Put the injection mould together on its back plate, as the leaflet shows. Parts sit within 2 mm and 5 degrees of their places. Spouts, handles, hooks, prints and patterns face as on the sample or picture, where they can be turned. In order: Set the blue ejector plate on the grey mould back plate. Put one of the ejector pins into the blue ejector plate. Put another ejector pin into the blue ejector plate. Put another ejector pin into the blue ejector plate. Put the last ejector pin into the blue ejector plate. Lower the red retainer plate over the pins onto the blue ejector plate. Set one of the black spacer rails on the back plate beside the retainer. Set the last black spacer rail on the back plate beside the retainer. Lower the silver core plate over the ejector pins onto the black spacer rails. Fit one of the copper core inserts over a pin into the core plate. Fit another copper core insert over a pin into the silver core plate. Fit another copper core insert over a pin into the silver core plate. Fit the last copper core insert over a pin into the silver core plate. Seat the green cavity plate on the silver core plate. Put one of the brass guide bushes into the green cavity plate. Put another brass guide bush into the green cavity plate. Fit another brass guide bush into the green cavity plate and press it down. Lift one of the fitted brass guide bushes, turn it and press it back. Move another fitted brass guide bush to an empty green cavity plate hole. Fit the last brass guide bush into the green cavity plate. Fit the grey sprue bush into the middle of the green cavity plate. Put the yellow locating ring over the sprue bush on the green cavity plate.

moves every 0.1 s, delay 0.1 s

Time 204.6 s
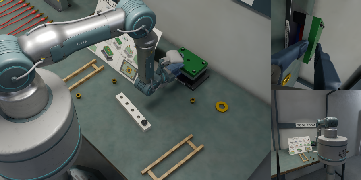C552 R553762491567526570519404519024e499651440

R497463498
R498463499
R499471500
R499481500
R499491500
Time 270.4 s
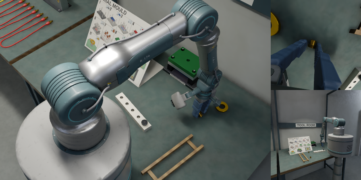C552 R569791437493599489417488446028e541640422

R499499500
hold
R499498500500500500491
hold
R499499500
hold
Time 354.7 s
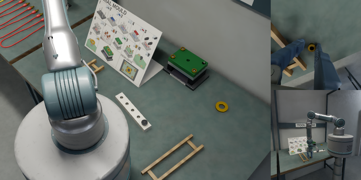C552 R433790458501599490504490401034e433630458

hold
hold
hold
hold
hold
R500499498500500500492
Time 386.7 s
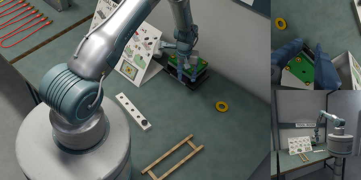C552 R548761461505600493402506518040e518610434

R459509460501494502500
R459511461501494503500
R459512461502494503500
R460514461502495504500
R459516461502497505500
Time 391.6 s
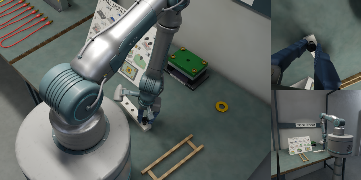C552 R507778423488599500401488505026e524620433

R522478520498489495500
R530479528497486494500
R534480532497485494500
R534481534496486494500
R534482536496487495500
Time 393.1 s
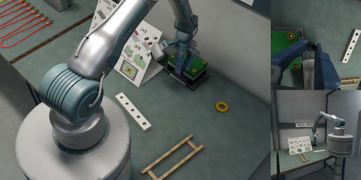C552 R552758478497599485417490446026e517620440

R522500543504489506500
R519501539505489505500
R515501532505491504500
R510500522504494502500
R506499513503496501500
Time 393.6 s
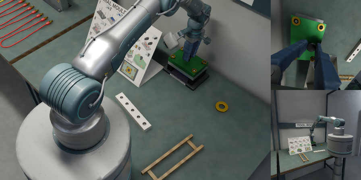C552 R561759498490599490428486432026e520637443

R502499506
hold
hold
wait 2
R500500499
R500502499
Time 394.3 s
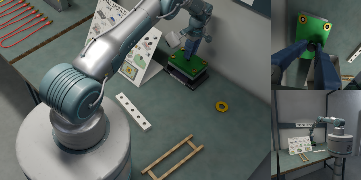C552 R561760499490599491429487431026e520639443

R499504499499500500500
R499504499
R499504499
R500503499
R500503498
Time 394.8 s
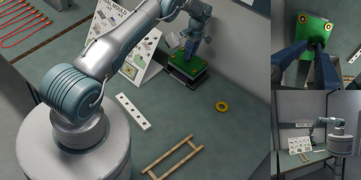C552 R561762499490599490429486431026e520642444

R499502498
R499502498
R499503499
R499504499
R499504499
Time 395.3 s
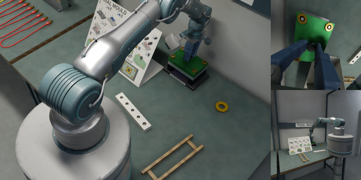C552 R561764499491599490429487431026e521643444

R499498499
hold
hold
hold
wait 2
R500497499500500500510
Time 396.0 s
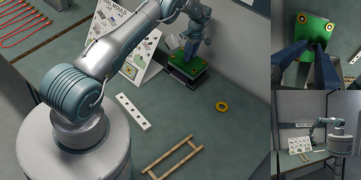C552 R561764499490599490429486431027e521643444

R500497499500500500506
hold
hold
R499498498
R499495498
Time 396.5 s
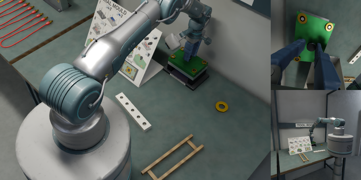C552 R561764499490599490429486431033e521643444

R499490498501500499500
R501486500502499498500
R503485502504498496500
R508491506506497494500
R510498508507497493500
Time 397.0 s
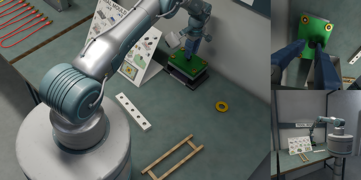C552 R564759501497600496430495428033e520636443

R507504506505498495500
R503507502503499497500
R500508499501500499500
R499509499
R499511498
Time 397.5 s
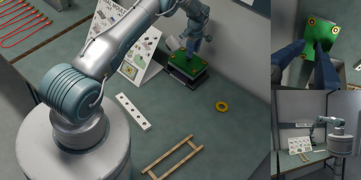C552 R565762502500600500431500427033e520637443

R500513499
R500513499
R500513499
R500512499
R500515499
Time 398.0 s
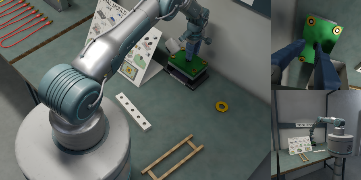C552 R565765502500600500431500427033e520640444

R500516499
R500518499
hold
hold
R500514499
R500510499
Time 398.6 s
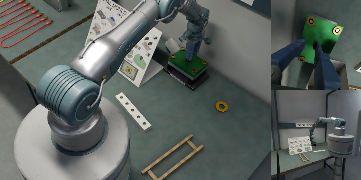C552 R565765502500600500431500427033e520642444

R500502497
R502493494500500499537
R508487482500500500500
R514483469500499500500
R519487457500499501500
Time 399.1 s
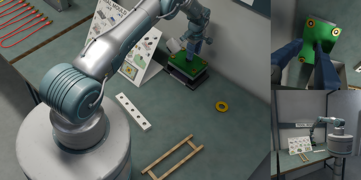C552 R567763498500600499431499427062e522634441

R522493452499499501500
R525499450498499502500
R525503451498498502500
R525507451498499502500
R524511451498499501500
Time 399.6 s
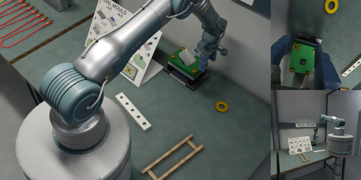C552 R579761475497600497434496425070e532629429

R523515452497499501500
R522520454497498501500
R521525457498498501500
R519530460498498501500
R516532467498499501500
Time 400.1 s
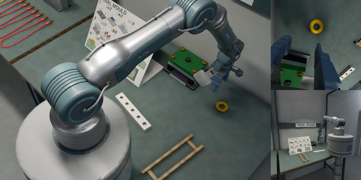C552 R591771452494600494436492424070e543637419

R512531474498499501500
R507524484
R503515491
R500506496
hold
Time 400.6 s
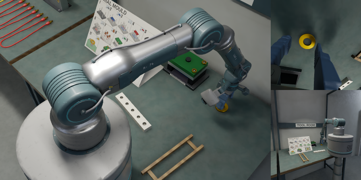C552 R596784442493599492437489423070e547648415

hold
hold
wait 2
R498498501
hold
R498498501
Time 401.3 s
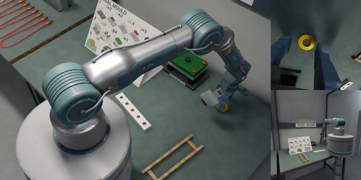C552 R596784442493599492437489423070e547648416

hold
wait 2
R498501500
R498505500499500500500
R498509500
R499510500
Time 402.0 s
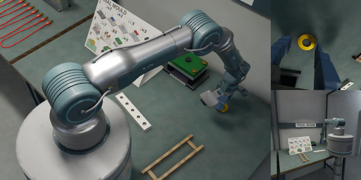C552 R596787443493599491437488423070e546650416

R499510500
R499510500
R499507500
R498504500
R499500500
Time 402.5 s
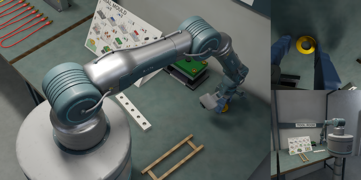C552 R596791443493599491437488424070e546655416

hold
R499498500500500500480
hold
hold
hold
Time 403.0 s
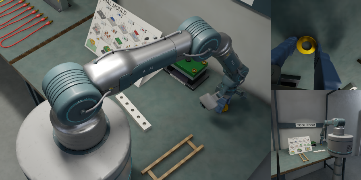C552 R596791443493599491437489423055e547655416

hold
R498499499500500500492
hold
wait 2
R499497500
R499493500
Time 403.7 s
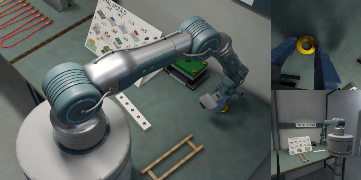C552 R596791443493599491437489423055e547655416

R498485501
R497477503
R493467508
R489461514
R485460521
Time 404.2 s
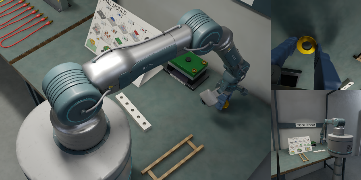C552 R595781445493599491437489423055e545643418

R481464525
R479468529
R477472532
R475477534
R474481536
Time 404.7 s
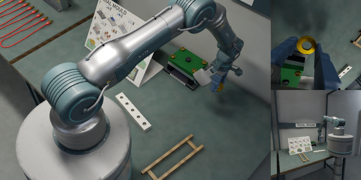C552 R585765459493599491437489424055e536631425

R473485537
R473488538
R472493538
R472496538
R472499537
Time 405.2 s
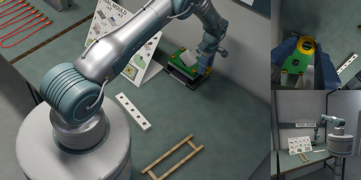C552 R570760480493599490437488424055e527630435

R474501536
R477503531
R481504525
R487502517
R492502510
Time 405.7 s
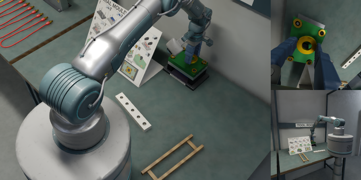C552 R560762495493599490437488424055e520635443

R496500504
hold
hold
hold
hold
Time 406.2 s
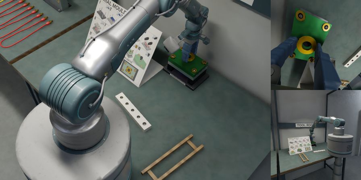C552 R559762496493599491437489424055e519636443

hold
R501498497
hold
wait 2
R499500499
R499501499
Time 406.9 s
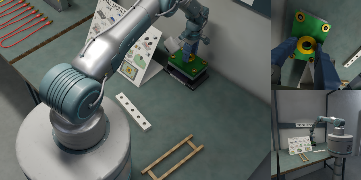C552 R559762496493599491437489424055e520636443

R499502499
R500503499501499499500
R499504499
R499504499
R499503499
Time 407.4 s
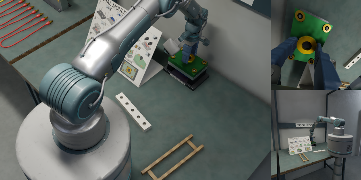C552 R559765496494599491437490423055e519637443

R500503499
R499503498
R500503498
R500502498
hold
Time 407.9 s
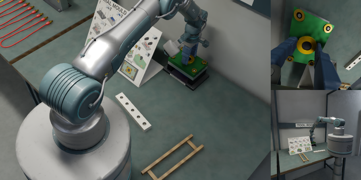C552 R559767496494599492437490423055e520639444

R499499499
hold
hold
R499499499500500500511
hold
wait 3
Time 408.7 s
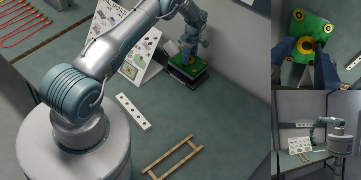C552 R559767496494599491437489423066e520640444

hold
R500497498
R500494498
R498487496
R496480492
R493474485
